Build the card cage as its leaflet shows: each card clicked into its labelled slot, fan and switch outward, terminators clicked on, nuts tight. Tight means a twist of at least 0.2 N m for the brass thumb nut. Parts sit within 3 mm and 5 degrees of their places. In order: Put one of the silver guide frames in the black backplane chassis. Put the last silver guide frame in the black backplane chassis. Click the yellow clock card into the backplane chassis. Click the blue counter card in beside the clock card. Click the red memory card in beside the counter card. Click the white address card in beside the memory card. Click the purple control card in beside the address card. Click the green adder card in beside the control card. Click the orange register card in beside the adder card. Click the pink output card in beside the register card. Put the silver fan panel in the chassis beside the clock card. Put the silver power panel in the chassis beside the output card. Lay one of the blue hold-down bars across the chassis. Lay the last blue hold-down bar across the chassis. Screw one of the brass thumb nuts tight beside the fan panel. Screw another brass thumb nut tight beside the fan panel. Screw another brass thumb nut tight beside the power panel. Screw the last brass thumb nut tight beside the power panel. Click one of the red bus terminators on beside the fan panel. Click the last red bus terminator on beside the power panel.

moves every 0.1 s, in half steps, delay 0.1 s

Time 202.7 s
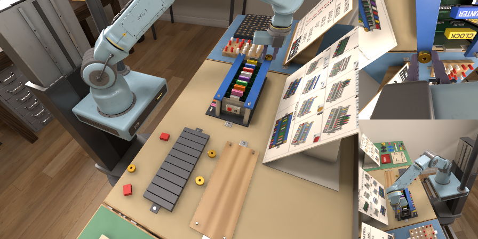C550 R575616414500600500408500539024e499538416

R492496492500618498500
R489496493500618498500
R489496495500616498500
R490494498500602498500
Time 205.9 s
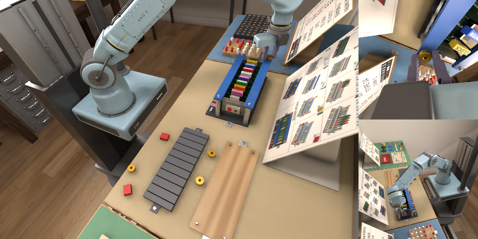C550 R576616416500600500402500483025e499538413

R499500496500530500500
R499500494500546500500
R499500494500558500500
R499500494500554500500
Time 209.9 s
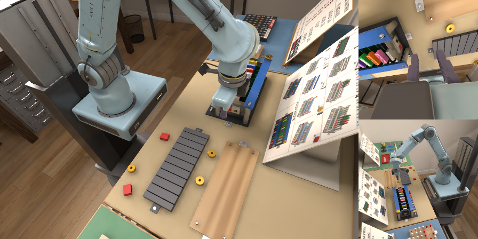C550 R523610348500600501455500411034e465511377

R446512432498448501500
R455524446500458502500
R473548465500472500500
R487566485500488500500
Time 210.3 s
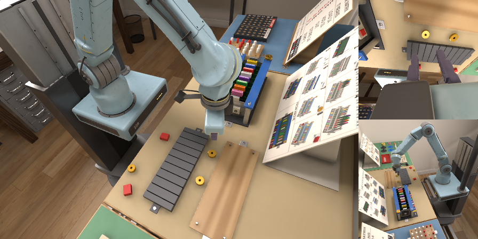C550 R512615334500600500492500400034e459512367

R497576497
R499572498
R500556500
R502536500
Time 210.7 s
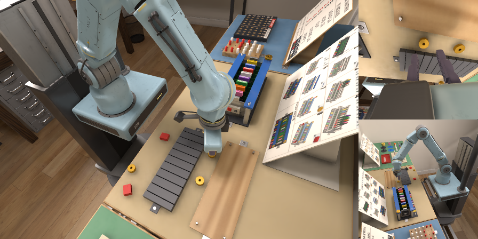C550 R511631333499600500493500400034e466518361

R500518502
hold
hold
hold
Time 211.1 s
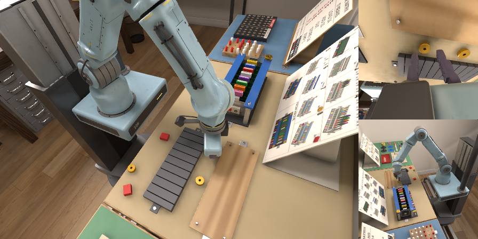C550 R511633333500600500493500400034e468519360

hold
R500508502500498500500
R500518502
R500526502
R500528500
R500524498
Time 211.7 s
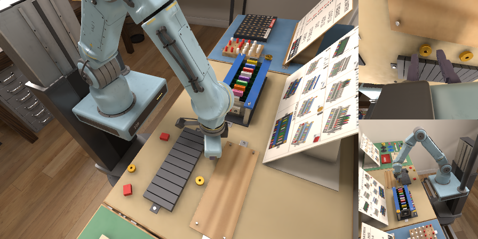C550 R511636334499600500494500400034e469520359

R499518496
R499510496
hold
hold
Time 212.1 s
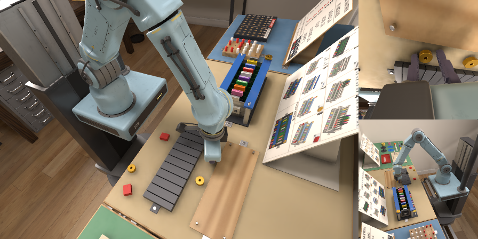C550 R511640333499600500494500400034e471523357

hold
R500500500502500500466
hold
hold
hold
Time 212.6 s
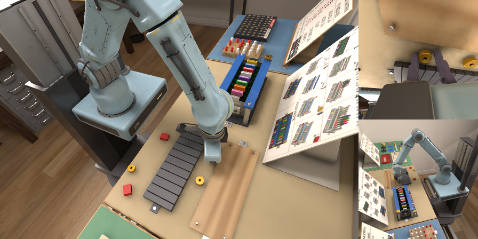C550 R511640333499600501493501400025e471523357

hold
hold
R500492500
R500480500
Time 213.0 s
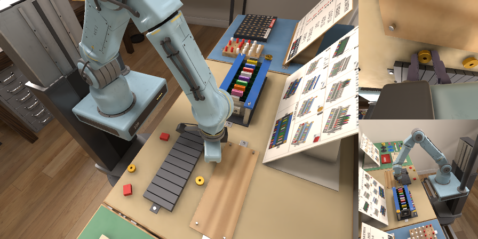C550 R511640333499600501493501400024e471523357

R501466504500498500500
R504458509500492500500
R511452523500478500500
R519450543500460500500
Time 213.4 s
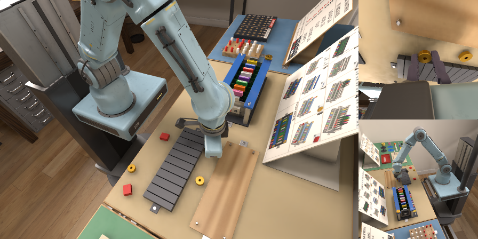C550 R511634334499600501496501400024e468519359

R527446560500444500500
R531440571500432500500
R532436575500428498500
R533432580500424498500
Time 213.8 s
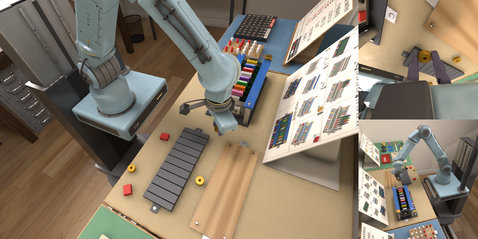C550 R518620348499600500542500409024e462512368

R536444582500422500500
R539466589500416500500
R540486594502412500500
R541496596502408500500
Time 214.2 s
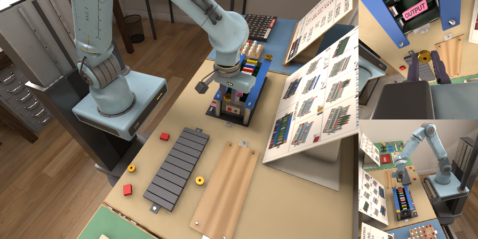C550 R525610364500600500583500444024e460510373

R541500598500406500500
R542502602500406500500
R540502600500408500500
R543500598502406500500
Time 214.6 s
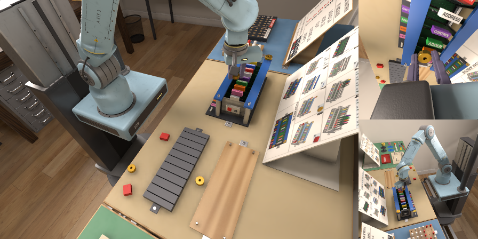C550 R534609386499600500599501512024e468513375

R542500600502406500500
R541500598500406500500
R539500595500410498500
R536500584502422499500
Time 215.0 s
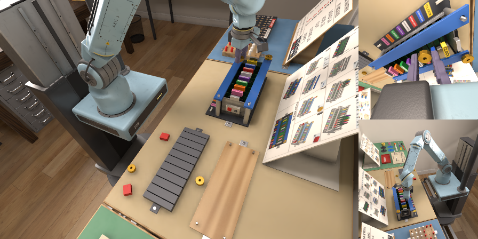C550 R543609408499600499566501575024e479520378

R528500566502436500500
R518502545500456500500
R509500523500476500500
hold
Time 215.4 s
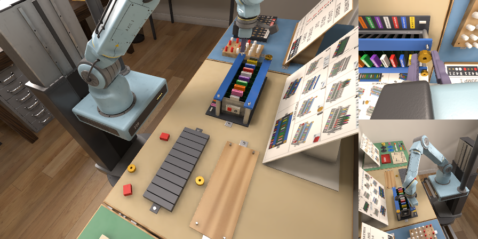C550 R550609423499600500522500598024e488526383

R500500500
R500500500
hold
hold
R500508500498496500500
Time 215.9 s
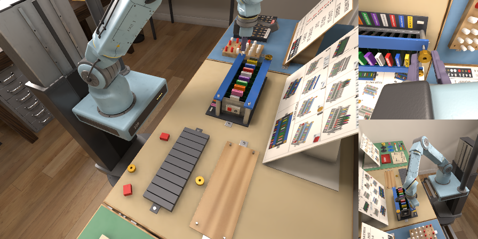C550 R550609424499600500520500598024e488527383

R502518500499490498500
R504522501500490498500
R502522500500492500500
R500522500
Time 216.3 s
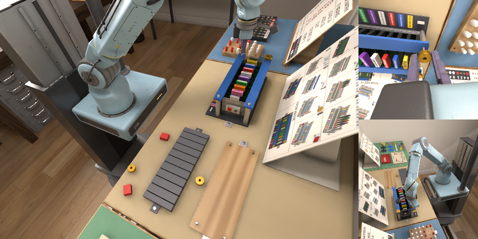C550 R550613424500600499515501599024e490528383

R500518500
R500510500
hold
hold
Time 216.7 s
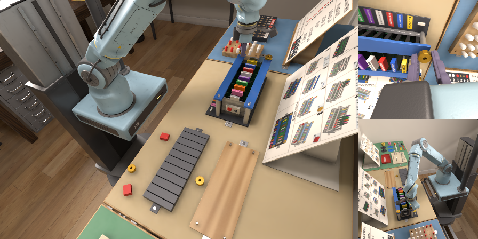C550 R551615424500600499513501599024e491529383

R498506500500526500500
R494504501500554500500
R493504503500580500500
R491504504500596500500
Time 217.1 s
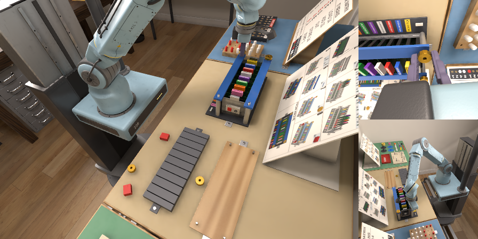C550 R550615424500600499539501592024e490528384

R493504504500604500500
R494504507500606500500
R496504507500606500500
R498504510500610500500
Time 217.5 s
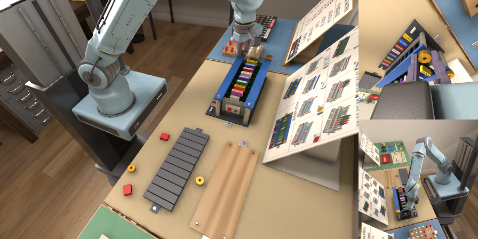C550 R548615426499600500592501539024e488525390

R500504508500614500500
R502504509500612500500
R504504507500610500500
R506504508500614500500
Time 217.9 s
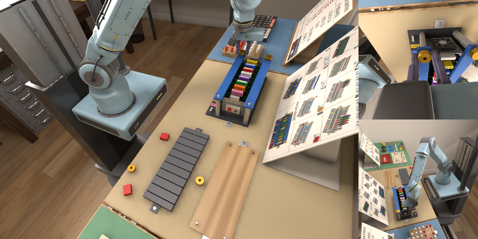C550 R548616428499600500591501458024e486522398

R509504504500612500500
R510504502500610500500
R512504501502610500500
R513502499502612500500
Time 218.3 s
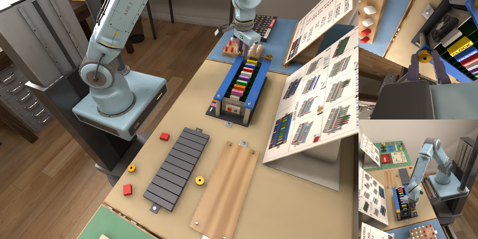C550 R550616430500600501520501402024e485522407

R512502494500614500500
R512502493500614500500
R511502490500612500500
R511502488500614500500
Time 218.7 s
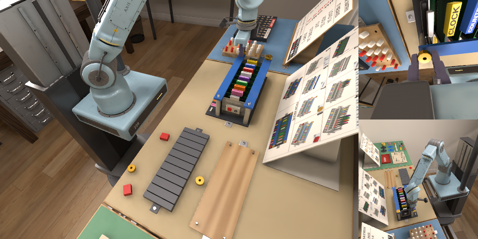C550 R552616430501600501440501420024e484522415

R508502485500612498500
R506502485500610498500
R504502484500608498500
R502502484500612498500
